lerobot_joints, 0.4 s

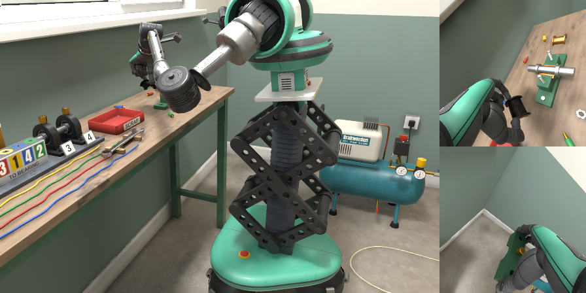R joints 131 93 -125 121 -126 105 -67, 385 -490 932, -1 0 -100, 1 -100 0, 96, tips 15 -9 123, 21 113 120, 5 110 125, -12 103 122, -29 104 103. L joints 45 46 -37 120 55 -77 13, 483 117 911, 0 1 -100, -79 62 0, 26, tips 17 -19 107, 16 -74 107, 6 -46 63, -10 -43 56, -22 -42 51. Torso joints 230. Base. Camera -219 1233 1227, 32 -86 -40, -94 -35 1
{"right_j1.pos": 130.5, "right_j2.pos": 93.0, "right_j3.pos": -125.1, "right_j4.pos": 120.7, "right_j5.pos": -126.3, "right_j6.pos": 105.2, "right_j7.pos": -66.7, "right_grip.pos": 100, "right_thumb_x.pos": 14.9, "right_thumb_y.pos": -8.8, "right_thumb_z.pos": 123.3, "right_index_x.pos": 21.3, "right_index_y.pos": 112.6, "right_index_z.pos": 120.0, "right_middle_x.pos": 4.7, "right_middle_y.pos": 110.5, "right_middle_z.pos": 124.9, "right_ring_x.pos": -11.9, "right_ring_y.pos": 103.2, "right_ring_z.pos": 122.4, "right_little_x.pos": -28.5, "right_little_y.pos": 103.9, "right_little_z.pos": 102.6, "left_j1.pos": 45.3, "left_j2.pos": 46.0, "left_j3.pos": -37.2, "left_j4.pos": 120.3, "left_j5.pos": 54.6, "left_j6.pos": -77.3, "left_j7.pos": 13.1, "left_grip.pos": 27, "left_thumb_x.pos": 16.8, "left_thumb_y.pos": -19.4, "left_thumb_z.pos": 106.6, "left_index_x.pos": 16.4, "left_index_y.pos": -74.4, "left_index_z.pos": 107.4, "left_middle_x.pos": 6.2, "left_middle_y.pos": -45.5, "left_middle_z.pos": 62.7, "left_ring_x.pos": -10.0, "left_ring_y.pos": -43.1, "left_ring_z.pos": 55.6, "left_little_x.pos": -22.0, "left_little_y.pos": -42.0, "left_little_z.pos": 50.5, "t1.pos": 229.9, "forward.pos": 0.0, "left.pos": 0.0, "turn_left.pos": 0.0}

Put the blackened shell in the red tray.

{"right_j1.pos": 130.6, "right_j2.pos": 93.0, "right_j3.pos": -124.9, "right_j4.pos": 120.8, "right_j5.pos": -126.2, "right_j6.pos": 105.5, "right_j7.pos": -66.8, "right_grip.pos": 94, "right_thumb_x.pos": 13.6, "right_thumb_y.pos": 13.0, "right_thumb_z.pos": 125.4, "right_index_x.pos": 20.1, "right_index_y.pos": 87.6, "right_index_z.pos": 125.9, "right_middle_x.pos": 3.6, "right_middle_y.pos": 90.0, "right_middle_z.pos": 127.1, "right_ring_x.pos": -11.1, "right_ring_y.pos": 102.8, "right_ring_z.pos": 122.3, "right_little_x.pos": -28.5, "right_little_y.pos": 104.1, "right_little_z.pos": 102.6, "left_j1.pos": 44.8, "left_j2.pos": 53.6, "left_j3.pos": -31.2, "left_j4.pos": 100.3, "left_j5.pos": 88.4, "left_j6.pos": -77.7, "left_j7.pos": -43.1, "left_grip.pos": 11, "left_thumb_x.pos": 16.9, "left_thumb_y.pos": -25.3, "left_thumb_z.pos": 104.7, "left_index_x.pos": 17.2, "left_index_y.pos": -68.7, "left_index_z.pos": 105.8, "left_middle_x.pos": 6.2, "left_middle_y.pos": -45.6, "left_middle_z.pos": 62.6, "left_ring_x.pos": -10.1, "left_ring_y.pos": -43.3, "left_ring_z.pos": 55.5, "left_little_x.pos": -21.6, "left_little_y.pos": -42.0, "left_little_z.pos": 50.4, "t1.pos": 230.0, "forward.pos": -0.1, "left.pos": 0.0, "turn_left.pos": 0.0}
